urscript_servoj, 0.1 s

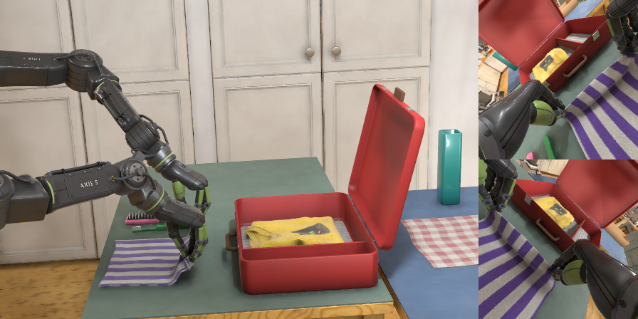R joints 58 35 -72 83 42 -51 41, 600 -140 60, 4 6 -100, 97 25 5, 0, tips 14 41 125, 21 52 126, 1 51 126, -12 47 121, -28 49 109. L joints 85 23 -114 79 47 -38 73, 606 64 60, 5 -6 -100, -97 24 -6, 0, tips 15 -40 125, 21 -53 126, 3 -50 125, -12 -47 122, -27 -49 109. Torso joints 419. Base. Camera 677 -1596 672, 2 96 -28, 100 -4 -5
servoj([1.0153, 0.6114, -1.2571, 1.4555, 0.7311, -0.8902, 0.7090]) # right
rq_move(255) # right
set_thumb([0.014, 0.041, 0.125]) # right
set_index([0.021, 0.052, 0.126]) # right
set_middle([0.001, 0.051, 0.126]) # right
set_ring([-0.012, 0.047, 0.121]) # right
set_little([-0.028, 0.049, 0.109]) # right
servoj([1.4760, 0.3928, -1.9947, 1.3744, 0.8178, -0.6697, 1.2756]) # left
rq_move(255) # left
set_thumb([0.015, -0.040, 0.125]) # left
set_index([0.021, -0.053, 0.126]) # left
set_middle([0.003, -0.050, 0.125]) # left
set_ring([-0.012, -0.047, 0.122]) # left
set_little([-0.027, -0.049, 0.109]) # left
set_torso([0.419])
set_base([0.000, 0.000, 0.0000])

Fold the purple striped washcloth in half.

servoj([1.0079, 0.6373, -1.2476, 1.5182, 0.6973, -0.9127, 0.7519]) # right
set_thumb([0.020, 0.079, 0.103]) # right
set_index([0.019, 0.029, 0.115]) # right
set_middle([0.004, 0.040, 0.120]) # right
set_ring([-0.012, 0.048, 0.122]) # right
set_little([-0.027, 0.049, 0.109]) # right
servoj([1.5038, 0.4132, -2.0083, 1.4396, 0.7758, -0.6951, 1.3313]) # left
set_thumb([0.020, -0.079, 0.103]) # left
set_index([0.019, -0.028, 0.114]) # left
set_middle([0.005, -0.040, 0.119]) # left
set_torso([0.418])
set_base([0.000, 0.000, -0.0001])
